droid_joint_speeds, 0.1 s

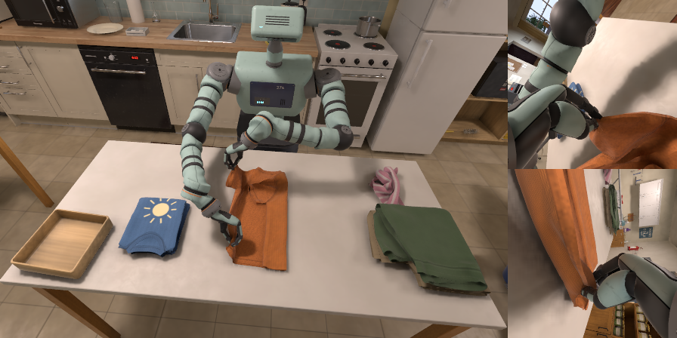R joints 76 27 -33 42 106 -65 -78, 737 -95 868, 56 11 -82, -6 99 9, 0, tips 15 38 102, 18 50 106, 4 44 103. L joints 86 25 -58 98 93 -79 24, 460 -122 939, 13 0 -99, -11 99 -2, 0, tips 9 -42 101, 18 -44 105, 1 -45 105. Torso joints 187. Base. Camera 1162 -9 1610, -72 -4 -70, -8 100 2

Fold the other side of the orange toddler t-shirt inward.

[0.02, -0.02, -0.03, 0.04, -0.04, 0.03, 0.07, 1.00, 0.000, 0.000, 0.000, 0.000, 0.000, 0.000, 0.000, 0.000, 0.000, -0.01, 0.23, 0.02, 0.24, 0.10, -0.08, -0.03, 1.00, 0.000, 0.000, 0.000, 0.000, 0.000, 0.000, 0.000, 0.000, 0.000, 0.000, 0.000, 0.000, 0.00]
